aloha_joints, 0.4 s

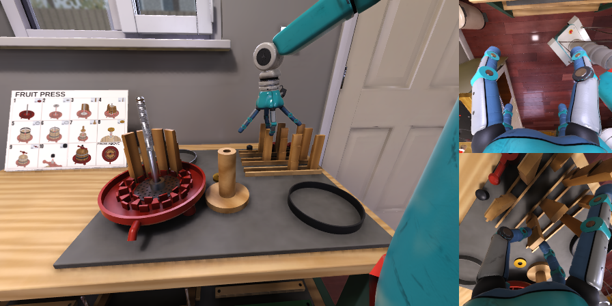R joints 92 86 -117 86 107 -65 -127, 429 -556 134, -7 -8 -99, -73 68 0, 22, tips 0 -17 123, 96 0 109, 0 18 123, -96 0 108. L joints 91 71 -51 103 -69 113 -32, 411 289 403, 0 0 -100, 0 -100 0, 126, tips 0 73 123, 73 0 123, 0 -73 123, -73 0 123. Torso joints 432. Base. Head -46 24. Camera 141 -66 299, 63 -66 -41, -72 -70 0
[1.590, 1.240, -0.894, 1.799, -1.203, 1.973, -0.551, 1.00, 0.000, 0.073, 0.123, 0.073, 0.000, 0.123, 0.000, -0.073, 0.123, -0.073, 0.000, 0.123, 1.610, 1.495, -2.039, 1.494, 1.868, -1.136, -2.217, 0.17, 0.000, -0.017, 0.123, 0.096, 0.000, 0.109, 0.000, 0.018, 0.123, -0.096, 0.000, 0.108, 0.432, 0.000, 0.000, 0.000, -0.802, 0.419]

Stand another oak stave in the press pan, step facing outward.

[1.590, 1.240, -0.894, 1.798, -1.203, 1.973, -0.551, 1.00, 0.000, 0.073, 0.123, 0.073, 0.000, 0.123, 0.000, -0.073, 0.123, -0.073, 0.000, 0.123, 1.612, 1.495, -2.039, 1.493, 1.869, -1.139, -2.218, 0.10, 0.000, -0.013, 0.123, 0.096, 0.000, 0.109, 0.000, 0.013, 0.123, -0.096, 0.000, 0.109, 0.432, 0.000, 0.000, 0.000, -0.801, 0.419]
